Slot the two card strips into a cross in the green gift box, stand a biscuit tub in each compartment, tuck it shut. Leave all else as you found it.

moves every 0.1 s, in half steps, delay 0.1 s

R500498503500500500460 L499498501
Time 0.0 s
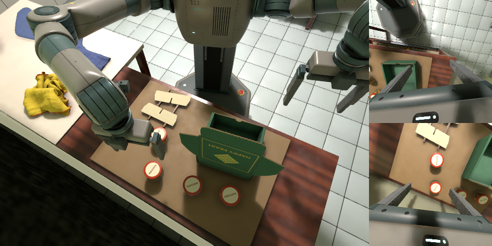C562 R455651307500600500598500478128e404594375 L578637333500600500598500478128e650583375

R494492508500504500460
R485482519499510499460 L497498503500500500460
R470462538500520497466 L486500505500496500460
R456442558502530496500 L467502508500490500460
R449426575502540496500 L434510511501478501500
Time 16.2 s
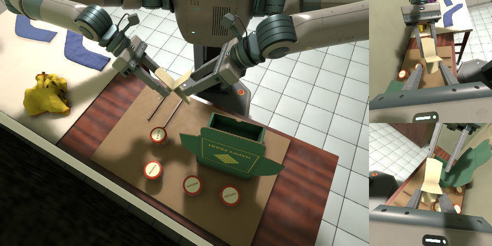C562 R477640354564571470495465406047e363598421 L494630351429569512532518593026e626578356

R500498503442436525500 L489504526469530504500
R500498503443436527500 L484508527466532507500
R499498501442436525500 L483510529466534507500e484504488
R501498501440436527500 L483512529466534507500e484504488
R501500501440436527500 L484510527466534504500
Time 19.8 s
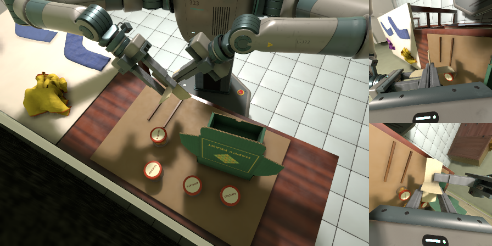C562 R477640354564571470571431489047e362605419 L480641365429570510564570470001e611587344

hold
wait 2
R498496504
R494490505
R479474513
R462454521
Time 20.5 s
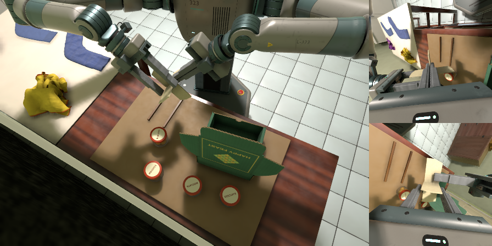C562 R476639355564571470571431489062e361605420 L480641365429570510564570470001e611587344

R449452506500500508500e490484531
R445468472496500522500e509470498
R451496431495500534500e528460459 L510500496500500497500
R459520400494502541500e543462432 L523504487500502492500
R465536386495502542514e550466421 L544506468500500482500
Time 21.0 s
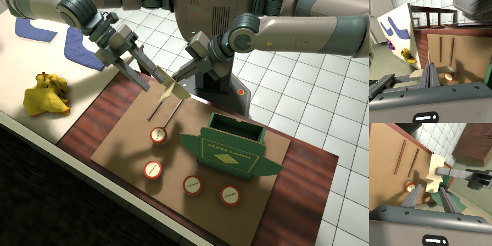C562 R465634350555578469579440490062e363599419 L481641364430570510565570470001e612587345

R471546381494502541500e559472413 L568510453497500470500
R477554381494502541500 L586510437494500460500
R482562384493502544500 L596514430491500454500e511476515
R491568388493502544500 L599516425490500453500e501472513
R497574392493504544500 L598518423490500453500e494472511
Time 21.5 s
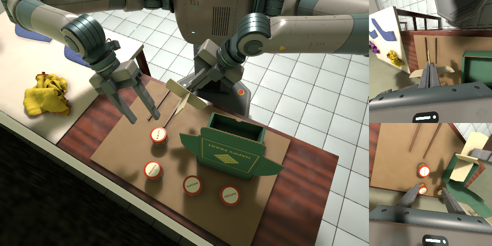C562 R459645324529589466594466491076e377594400 L496644352449585508580551467001e616584347

R504576397496504544500 L596520419490500453500e487476506
R508580401499502541500 L594526419490500453500e479480500
R510570416501502534500 L594534419490500453500e473486494
R512556436501500526500 L592544420493500453500e467492490
R508534461501502516500 L580544431494500457500
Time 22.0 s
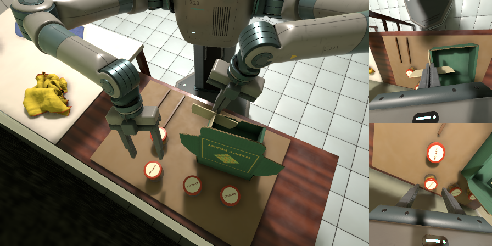C562 R460661303502594466599494490076e396594381 L516649334480598502592519465001e613580348

R505516482500500508500 L561538448496502466500
L539526468496502477500
L521514487
L507504496
hold
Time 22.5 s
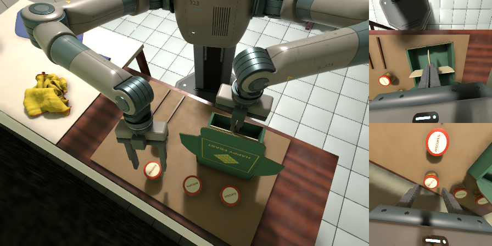C562 R460664299496594466599500490076e399594378 L527656325500600500593500464001e609580346

hold
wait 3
R499498501 L497498503
hold
hold
R499498501
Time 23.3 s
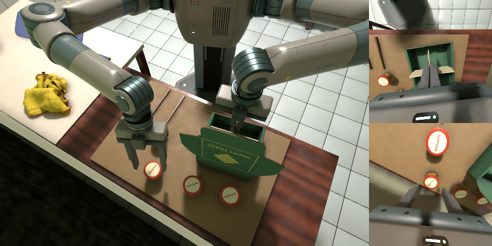C562 R460664299497594466599500490076e399594379 L526656325500600500593500464001e609580346

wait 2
R500504503 L501504501
R501512504 L501514501
R501528504 L503530503
R501538504 L503544503
R501542504 L501558501
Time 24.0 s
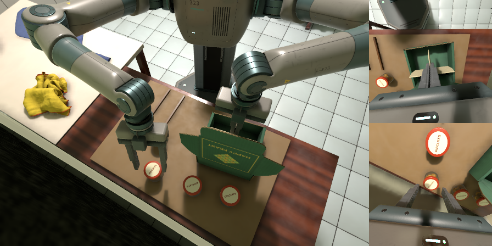C562 R460668299496594466599500490076e399596378 L527661325500600500593500464001e609583345

R500538503 L501566501e494530484
R500528503 L500564503
R500518503 L500556503
L500542503
L500530503
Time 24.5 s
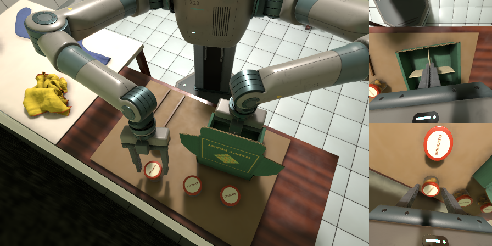C562 R460674299497594466599500490076e398600377 L527674325500600500593500464001e608589343

L501518501
L501510501
hold
L499500501
R499498501500500500481 L499498501500500500514
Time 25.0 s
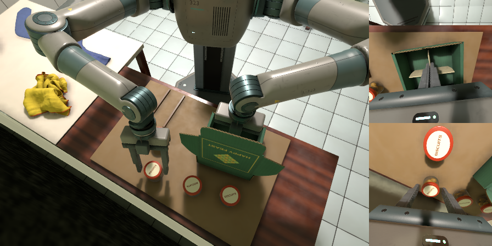C562 R460674299497594466599500490076e398600377 L527676325500600500593500464001e609590342

hold
hold
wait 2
R501488501 L500490503
R501476504 L500480503
R506448519501492501500 L500454503
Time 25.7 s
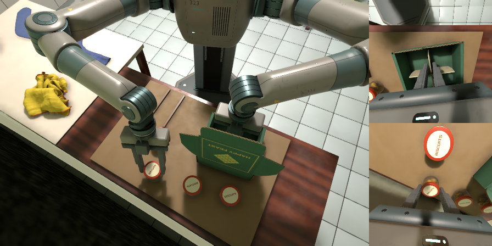C562 R460674299496594466599500490059e398600377 L527676325500600500593500464015e608590342

R514424536503484503500 L501432501
R529414565503476503500 L506426497497510503500e512472516
R543420587501474501500 L513438491497522505500e526484517
R560432600500474500500e496452525 L528456477495536510500e544504517
R577442598500476500500 L545468463497542511500e559522517
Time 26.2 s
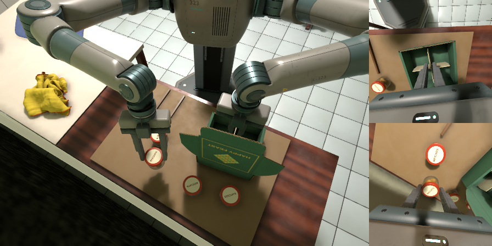C562 R464660308499594467600501501059e397592381 L528664325498600499591501459015e611585345

R596454586500476500500 L562476447495544512500e570532521
R612462568499476499500 L576482435495544512540e573540521
R625472544499474499500 L581486425495544512540e571542522
R632480519500474497500 L582488418495546512540e559544517
R634490490501476499500 L578490414495546512520e543542512
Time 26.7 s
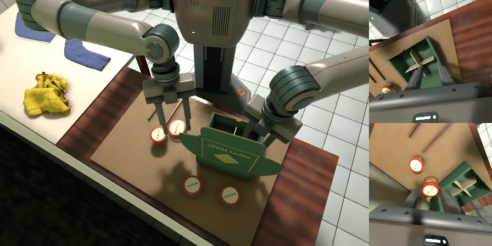C562 R488650325506594466598501521059e407582379 L542659311487599498571508430055e628593350

R632498470501480499500 L574492409495546512500e529538506
R627504453500482497500 L564494410492546512500
R621510443499484499500 L553496409492546512500
R615514434499486499500 L539496414492546512500
R607516434499488499500 L526500418495546512500
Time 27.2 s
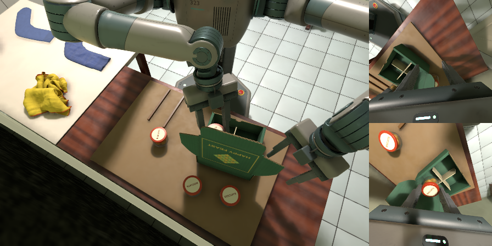C562 R516651317511594468594501535059e431585367 L557658291477597501541511410076e632601350

R585514442499492499500 L511500423494544514500
R560510457499494499500 L498502432494544514500
R532504476 L480502442492544512500
L467504451494546514500e426518456
L451506463495546512500
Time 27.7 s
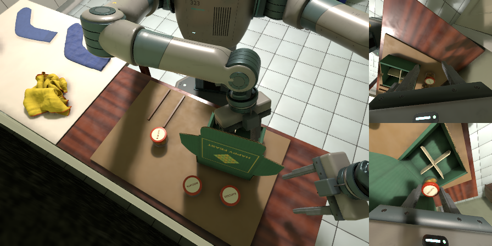C562 R531654306513594470592500540059e445589363 L559659276469595507512511401076e624605344

L441508473495546512500
R499498501499500499500 L427508485494544514500
L418510496495544515500
L407510511496544514500
L400510523498544515500e421522474
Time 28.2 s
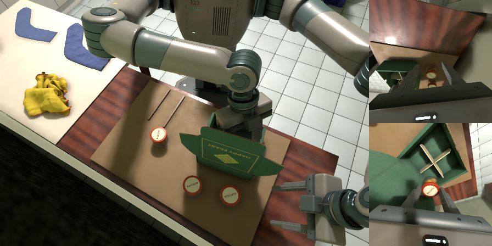C562 R532654306514594469591500540059e445589363 L544661270462591517473506404076e604610335

L395510535498544515500e427518479
L397512544498542515500e434518481
L413510543498536513500
L433506536500526508500
L462502523
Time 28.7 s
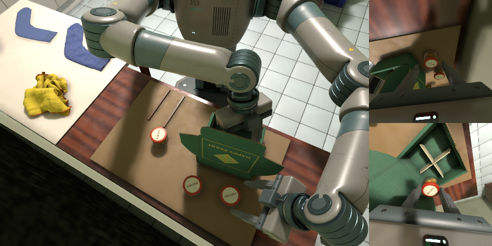C562 R531654306514594469591500540059e445589363 L523664277460587528445501417076e593613332

L482500513500506503500
hold
hold
hold
hold
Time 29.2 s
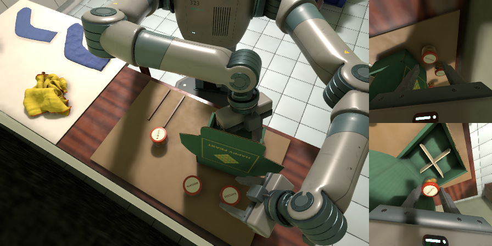C562 R532654306514594469591500540059e445589363 L520664279459586530441500419076e592614332

hold
R497496503
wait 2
R497504503 L500504503
R497512503 L500512503
R496530504 L500526503
R497544503 L500536503
R497558503e499530490 L500540503
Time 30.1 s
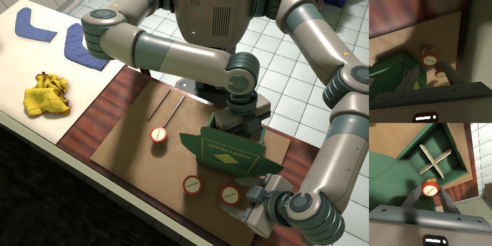C562 R531658306514594469592500540059e444591362 L520668279459586530441500419076e592616332

R499564501 L500538503
R498562504 L500528503
R498554504 L498518504
R498540504
R499528501
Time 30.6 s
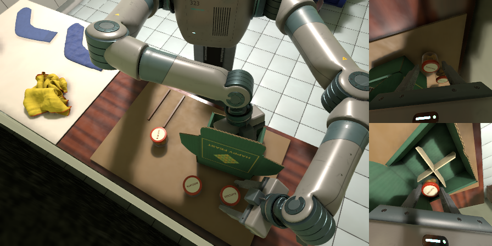C562 R531670306514594469591500540059e444596361 L520674279459586530441500419076e593620332

R500518503
R500510503
hold
hold
R497500503500500500504 L499498501499500499481
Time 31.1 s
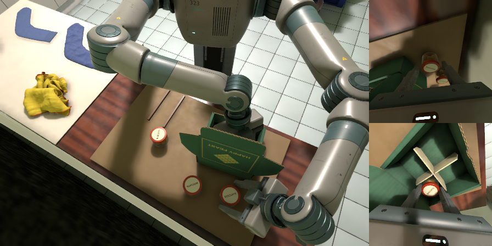C562 R531674306514594469591500540059e444599360 L520674279459586530441500419076e593620332

hold
hold
hold
R499496501 L500496503
R499490501 L500488503
R499478501 L504474502500498500500
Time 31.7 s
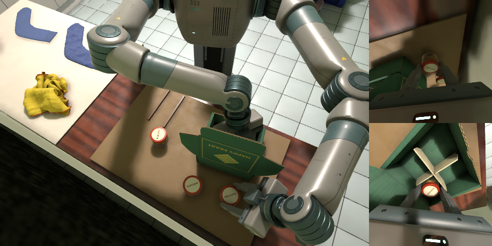C562 R531674306514594469591500540063e444599360 L520674279460587529441500419059e593620332

R500454503 L522452491500492503500e504474502
R498432504500502500500 L546438480498484504500
R492430510503514497500 L580434469498478504500
R481444517507526496500 L605438470497476503500
R463462531512538492500 L621446480499474501500
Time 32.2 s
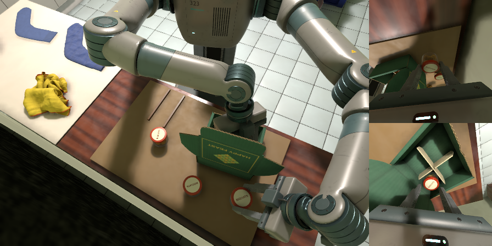C562 R530662307513594469594498534063e443593362 L532663274455586524451498413059e601614334

R445472541515542492514 L626450497497472500500e601482535
R425476551515544492500 L622452522499468499500e623478553
R412480558515544492500 L612450547499464499500
R398484560515544492500e409482530 L591454577501460499500
R389486559516544491500e403484536 L560458600501456499500
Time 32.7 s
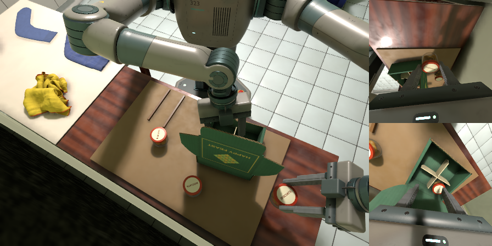C562 R517658316510596475599491505077e433589365 L556654277451587512470497405059e622610342

R382490554516544491500 L518466616503454500500
R380494549516544491500 L481476622503454500500
R379496539517544492500 L441484614503458500500
R382500528517544492500 L415490603503460500500
R390502515517544492500e424510541 L391498585503464500500e494476500
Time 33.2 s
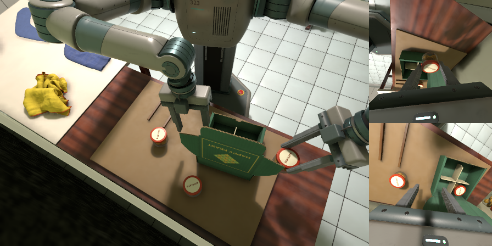C562 R489656327510598484594485468077e407587377 L554649303451587495507498400059e649608362

R397504501515544492500 L379502568501466501500e470472479
R410504487515544492500 L370508552501468501500e444464459
R421504472515544492500 L365510538501470501500e424464445
R437508457516544491500 L363516524504472502500e409464437
R451510445515544492500 L366516513503476503500e397468436
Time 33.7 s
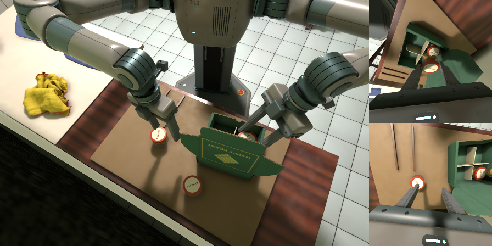C562 R472658324512599491579485440077e397589382 L529650313453587484529499404059e641602357

R471510435515542492500 L389516505501480501500
R491510424515544492500 L419512503500486500500
R514510417515544492500 L456506502500492500500
R533510411513544494500
R554512411512544495500
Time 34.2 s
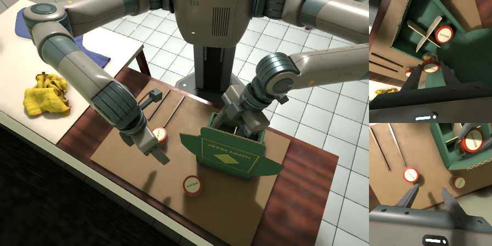C562 R469660306517599499551490415077e405595375 L510654314455587480541500409059e623596346

R573512413513544496500
R591514421513544496500
R600514429511542498500
R591510448509534498500
R573506467504526499500
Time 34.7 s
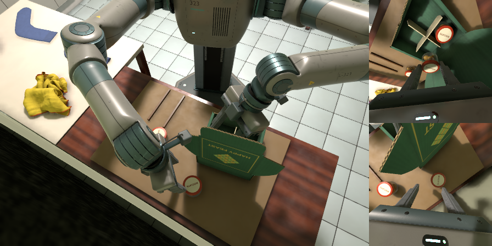C562 R485663290520598503524498403077e426599364 L510654314455587480541500409059e623597346

R540502485501514499500
R519500497 L497496503
hold
hold
hold
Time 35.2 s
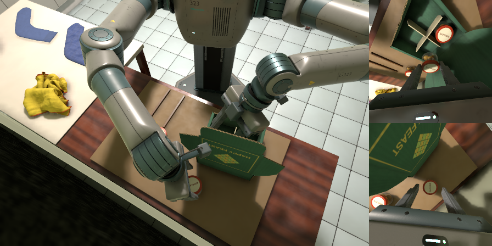C562 R492664287521598503516500401077e438601360 L510654314455587480541500409059e623597346

R500504503 L500504503
R500514503 L500512503
R500528503 L503528503
R500540503 L501544501
R500542503e503518495 L501558501
R500538503e503520495 L500566503
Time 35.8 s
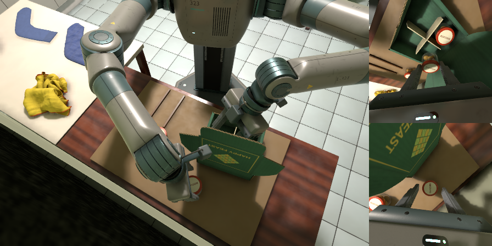C562 R493669287521598503516500401077e437604360 L511659314455587480541500409059e624600345

R497528503e503518495 L500562503
R498518504e504514496 L500556503
Re504512496 L498540504
L498530504
R500498503 L500516503
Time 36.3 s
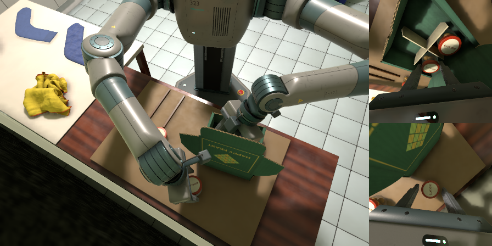C562 R492675287521598503516500401077e436606360 L511672314454587480541500409059e624606344

L499510501
hold
L499500501
hold
R498498504500502500480 L499500501500500500504
hold
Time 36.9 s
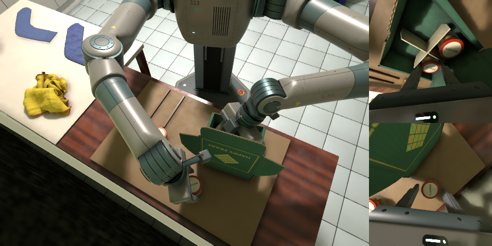C562 R493675287521598503516500401077e436606359 L511674314454587480541500409059e624607344

hold
hold
R499492501 L500494503
R499482501 L500488503
R488466511500496500500 L500470503
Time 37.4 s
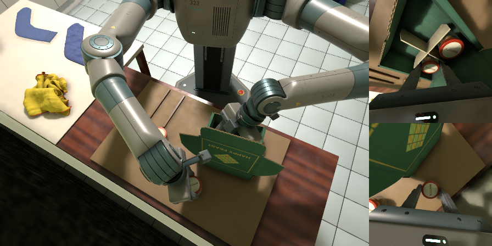C562 R492674287521598503515500401058e437606360 L511673314454587480541500409063e624607344

R468446524499494499500 L498448504
R442436544499492499500 L505430506499504496500e495464507
R423434564497490497500 L516422509496512490500e501452513
R417440585499490499500 L536420513495522483500
R422444599499490499500 L560418516496530477500
